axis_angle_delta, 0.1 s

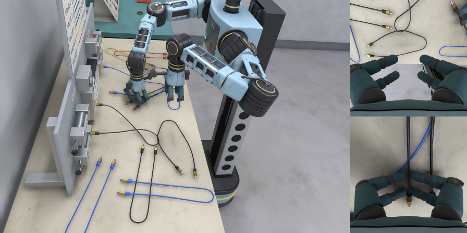R 440 70 -8, 0 0 -100, -59 81 0, 9, tips 19 -12 109, 19 13 109, -19 13 109, -19 -12 109. L 313 306 191, 0 0 -100, 0 -100 0, 36, tips 19 26 111, 19 -26 110, -19 -26 110, -19 26 110. Base. Camera 483 1154 842, -17 -74 -65, -99 13 11

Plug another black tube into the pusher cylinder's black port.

right position: 0.0 0.1 -0.3; rotation: 0.43 0.57 -0.70 0.1; gripper: 0.0; thumb: 0.0 0.4 0.1; index: 0.0 -0.4 0.1; middle: 0.0 -0.5 0.1; ring: 0.0 0.4 0.1
left position: 0.0 0.0 0.0; gripper: 3.6; thumb: 0.0 0.0 -0.1; index: 0.0 -0.1 0.0; middle: 0.0 -0.1 0.0; ring: 0.0 0.1 0.0
base: 0.0 0.0 0.0
